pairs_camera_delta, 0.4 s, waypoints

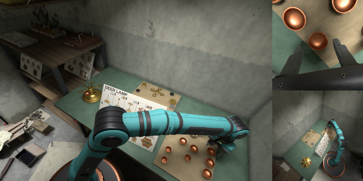R 441 333 742, -2 74 67, -54 -58 62, 62. Camera 805, 2 -74 -67

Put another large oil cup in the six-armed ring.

position x=-1 y=+25 z=+23
